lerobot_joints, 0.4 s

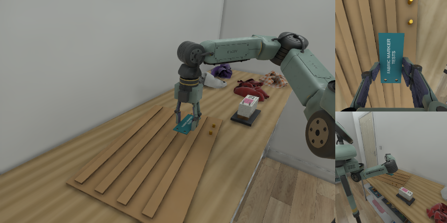R joints 58 108 -80 120 -69 89 141, 629 38 118, 0 1 -100, -98 -21 -1, 55. Torso joints 619. Base. Camera 296 501 479, 59 -64 -49, -73 -68 0
{"j1.pos": 58.0, "j2.pos": 108.5, "j3.pos": -80.3, "j4.pos": 119.6, "j5.pos": -69.2, "j6.pos": 88.5, "j7.pos": 140.8, "grip.pos": 46, "t1.pos": 618.7, "forward.pos": 0.0, "left.pos": 0.0, "turn_left.pos": 0.0}

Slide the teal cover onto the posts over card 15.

{"j1.pos": 73.8, "j2.pos": 106.5, "j3.pos": -75.7, "j4.pos": 121.7, "j5.pos": -68.3, "j6.pos": 92.9, "j7.pos": 130.4, "grip.pos": 39, "t1.pos": 618.9, "forward.pos": 0.0, "left.pos": 0.0, "turn_left.pos": 0.0}
